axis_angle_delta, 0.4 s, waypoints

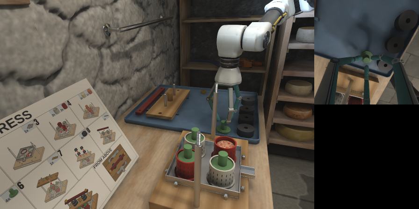R 428 -255 53, 0 0 -100, -97 24 0, 32, tips 0 -22 200, 19 11 199, -19 11 200. Base. Camera 432 450 453, 31 -85 -43, -95 -31 -6

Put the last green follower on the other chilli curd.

position: 0.0 0.0 -1.7; rotation: 0.28 -0.94 0.17 0.1; gripper: 2.0; thumb: 0.0 0.7 0.0; index: -0.4 -0.3 0.0; middle: 0.6 -0.3 0.0
base: 0.0 0.0 0.0
